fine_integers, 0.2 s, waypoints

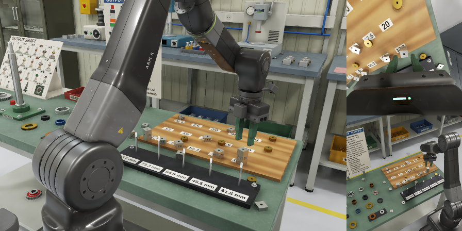R 547 -161 85, 0 0 -100, -43 -90 0, 36. Base. Camera -254 -365 468, 81 45 -37, 50 -87 2
54737,-16147,8550,-30657,6862,43,3564,0,0,0

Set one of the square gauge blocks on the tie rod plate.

54830,-16181,6370,-30654,6860,43,3564,4,2,-3
